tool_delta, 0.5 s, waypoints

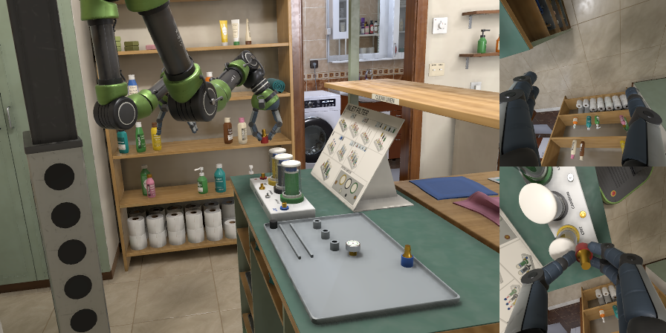R 35 284 1432, -5 100 0, -99 -5 9, 14, tips 0 -16 145, 12 16 147, -12 14 146. L -299 295 1684, 10 98 17, -98 7 19, 126, tips 0 75 145, 12 -74 147, -12 -74 147. Base. Camera 1345, -1 26 97, 100 5 0

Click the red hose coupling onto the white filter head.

R431510596500500492486t500518492i500484494m500485493 L500500500 B500500500
